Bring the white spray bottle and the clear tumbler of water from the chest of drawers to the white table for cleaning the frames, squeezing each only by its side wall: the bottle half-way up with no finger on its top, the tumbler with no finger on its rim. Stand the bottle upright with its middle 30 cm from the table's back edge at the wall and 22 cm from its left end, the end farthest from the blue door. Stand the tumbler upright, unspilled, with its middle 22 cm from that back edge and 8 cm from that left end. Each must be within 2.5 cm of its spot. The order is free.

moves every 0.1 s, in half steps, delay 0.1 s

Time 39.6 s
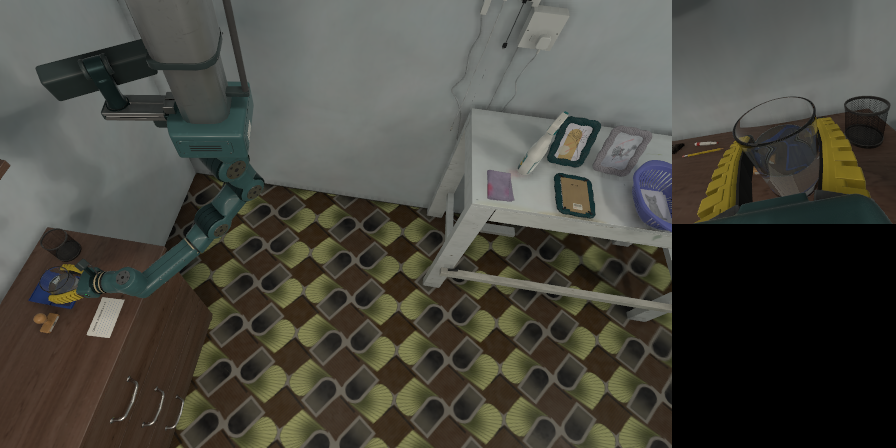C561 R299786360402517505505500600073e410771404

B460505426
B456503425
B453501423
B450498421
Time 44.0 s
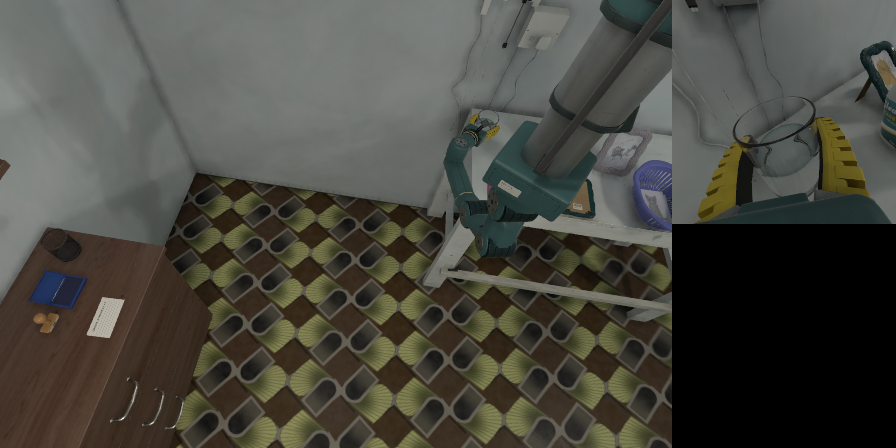C561 R657786529566517573574500433073e620771414

B500499495
hold
hold
hold
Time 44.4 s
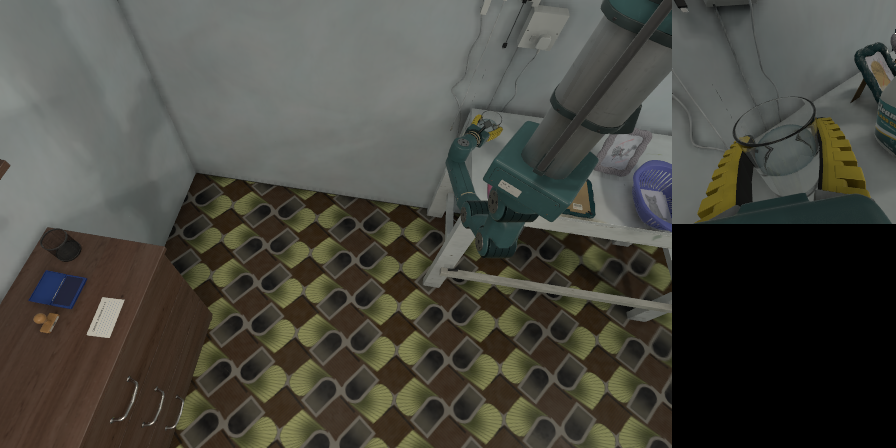C561 R659786528567517572573500432073e620771414

hold
hold
hold
hold
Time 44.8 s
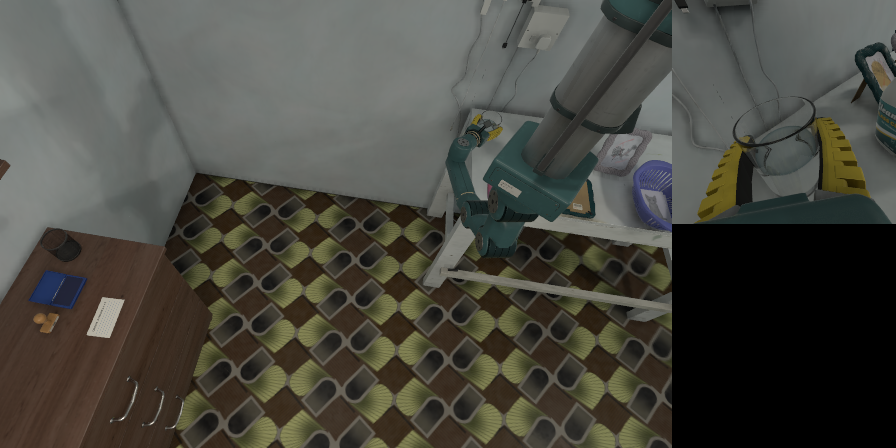C561 R659786528567517572573500432073e620771414

hold
hold
R508502500500504500500
R518508500500510500500
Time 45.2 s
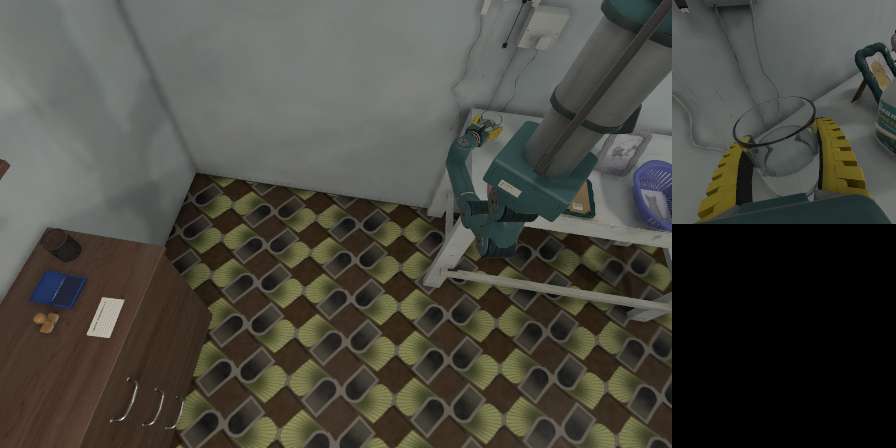C561 R659786528567517572573500432073e620771414

R529512501500514500500
R535516500500518500500
R537520499500520500500
R537522501500518500500
